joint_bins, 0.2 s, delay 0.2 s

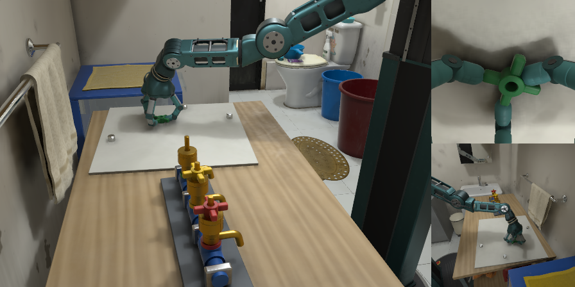R joints 38 52 35 -30 -53 -131, 541 -421 10, 6 -5 -100, -24 97 -6, 39, tips 0 -29 136, 24 14 136, -23 13 135. Torso joints 674. Base. Camera 968 602 504, -47 -75 -46, -85 53 0

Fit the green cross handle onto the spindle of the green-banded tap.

117 115 169 136 103 112 41 128 128 129 128 128 128 128 128 129 128 128 128 128
